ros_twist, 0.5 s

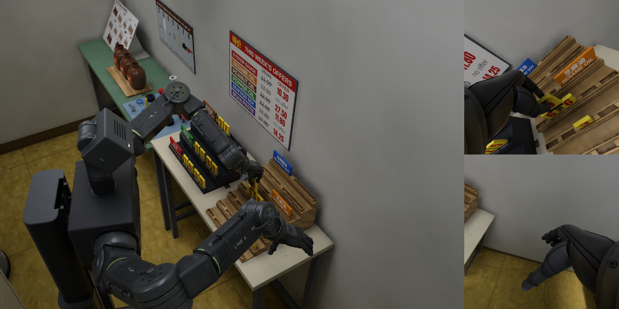R 528 -227 406, 0 0 -100, 100 0 0, 81, tips 13 -10 103, 18 89 104, 3 90 105, -11 90 102, -24 88 86. L 546 222 201, 1 0 -100, -93 -35 -1, 0, tips 12 -28 105, 14 -46 106, 6 -37 59, -8 -34 52, -18 -34 47. Base. Camera 251 -849 1344, 14 73 -67, 98 -19 0

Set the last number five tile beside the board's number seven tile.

right_twist: {linear: {x: 0.000, y: 0.001, z: 0.000}, angular: {x: 0.00, y: 0.00, z: 0.00}}
right_gripper: {position: 0.081}
right_thumb: {thumb_x: 0.000, thumb_y: 0.000, thumb_z: 0.000}
right_index: {index_x: 0.000, index_y: 0.000, index_z: 0.000}
right_middle: {middle_x: 0.000, middle_y: 0.000, middle_z: 0.000}
right_ring: {ring_x: 0.000, ring_y: 0.000, ring_z: 0.000}
right_little: {little_x: 0.000, little_y: 0.000, little_z: 0.000}
left_twist: {linear: {x: -0.017, y: 0.236, z: 0.047}, angular: {x: 0.01, y: -0.02, z: 0.01}}
left_gripper: {position: 0.000}
left_thumb: {thumb_x: 0.002, thumb_y: -0.001, thumb_z: -0.001}
left_index: {index_x: 0.000, index_y: -0.002, index_z: 0.001}
left_middle: {middle_x: 0.000, middle_y: 0.000, middle_z: 0.000}
left_ring: {ring_x: 0.000, ring_y: 0.000, ring_z: 0.000}
left_little: {little_x: 0.000, little_y: 0.000, little_z: 0.000}
cmd_vel: {linear: {x: 0.000, y: 0.000}, angular: {z: 0.000}}
